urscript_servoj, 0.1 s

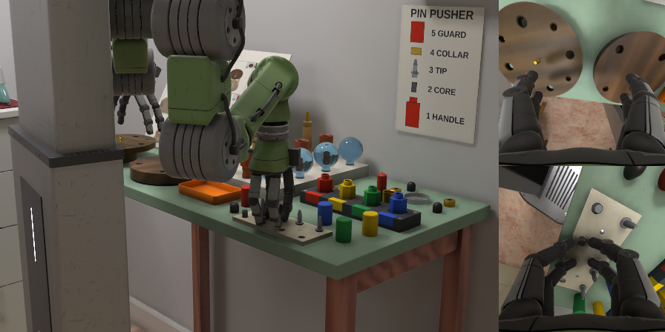R joints -39 -33 21 119 130 135 131, 245 -66 25, 0 0 -100, 80 60 1, 18, tips 18 -17 147, 18 17 147, -18 17 147, -18 -17 147. L joints 69 -35 67 81 60 -148 102, 195 494 109, 0 0 -100, 34 -94 0, 126, tips 18 74 147, 18 -74 147, -18 -74 147, -18 74 147. Torso joints 751. Base. Camera -422 -1125 448, 49 84 -25, 86 -50 0
servoj([-0.6723, -0.5810, 0.3625, 2.0769, 2.2657, 2.3517, 2.2895]) # right
rq_move(218) # right
set_thumb([0.018, -0.017, 0.147]) # right
set_index([0.018, 0.017, 0.147]) # right
set_middle([-0.018, 0.017, 0.147]) # right
set_ring([-0.018, -0.017, 0.147]) # right
servoj([1.1998, -0.6152, 1.1689, 1.4178, 1.0553, -2.5899, 1.7761]) # left
rq_move(0) # left
set_thumb([0.018, 0.074, 0.147]) # left
set_index([0.018, -0.074, 0.147]) # left
set_middle([-0.018, -0.074, 0.147]) # left
set_ring([-0.018, 0.074, 0.147]) # left
set_torso([0.751])
set_base([0.000, 0.000, 0.0000])

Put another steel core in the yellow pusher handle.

servoj([-0.6725, -0.5797, 0.3562, 2.0766, 2.2730, 2.3418, 2.2965]) # right
rq_move(236) # right
set_thumb([0.018, -0.012, 0.147]) # right
set_index([0.018, 0.012, 0.147]) # right
set_middle([-0.018, 0.012, 0.147]) # right
set_ring([-0.018, -0.012, 0.147]) # right
set_base([0.000, 0.000, 0.0001])
